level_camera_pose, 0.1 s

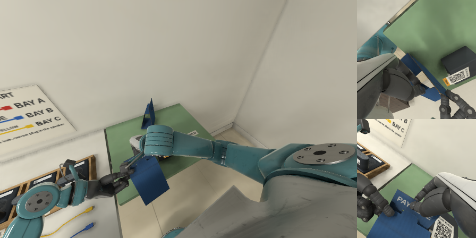R -156 422 234, -20 97 -11, -56 -2 83, 0, tips 16 50 122, 16 60 124, 7 45 63. L -175 449 187, 83 0 55, -10 -98 15, 0, tips 16 -41 124, 17 -51 125, 6 -45 62. Base. Camera 592, 0 68 73, 100 0 0
R461605308480597489444498583000t500500500i500500500m500500500 L456612297583500555490402515000t500500500i500500500m500500500 B500500500

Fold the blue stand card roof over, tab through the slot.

R460605309474596495445489583000t503521489i505478490 L455612298583500555490402515000t508472487i505524488
